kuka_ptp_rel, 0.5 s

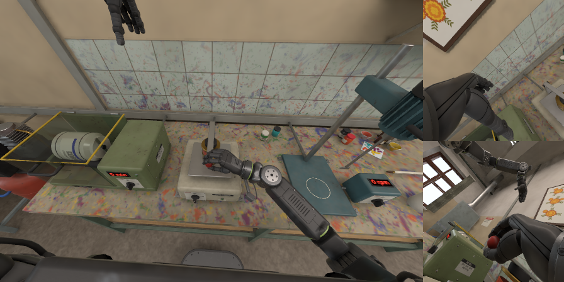R joints 10 31 -35 117 112 -32 -73, 397 33 264, 21 84 -50, 13 48 87, 20, tips 13 23 104, 18 56 105, 4 57 106, -10 57 102, -23 57 92. L joints -20 142 50 93 116 -73 41, 502 204 616, 0 0 -100, -100 0 0, 81, tips 13 10 103, 18 -89 104, 3 -90 105, -11 -90 102, -24 -88 86. Torso joints 872. Camera 131 5 690, 66 4 -75, 6 -100 0

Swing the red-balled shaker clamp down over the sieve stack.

R: PTP_REL {A1 -0.23, A2 1.47, A3 0.98, A4 1.56, A5 0.39, A6 0.00, A7 1.15}
R: GRIP(44.2)
R: SET_thumb({thumb_x 0.3, thumb_y -11.0, thumb_z 0.2})
R: SET_index({index_x -0.4, index_y 10.2, index_z 0.3})
R: SET_middle({middle_x -0.1, middle_y 11.4, middle_z -0.8})
R: SET_ring({ring_x -0.6, ring_y 9.0, ring_z 0.1})
R: SET_little({little_x -0.2, little_y 10.5, little_z -0.3})
